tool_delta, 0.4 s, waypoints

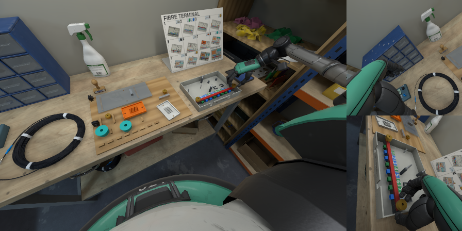R 341 410 497, -1 100 1, -99 -1 15, 31, tips 15 24 124, 24 70 125, 6 69 125, -10 41 66, -21 39 59. L -463 63 133, 0 100 0, 45 0 -89, 96, tips 15 12 123, 21 -106 124, 4 -106 125, -13 -107 122, -28 -104 102. Base. Head -18 52. Camera 1365, 1 82 57, 100 -2 0

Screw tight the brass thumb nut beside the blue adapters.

R500500501500501463491t500505500i500496500m500495500r500500499l500500500 L500499500501500501500 B500500500
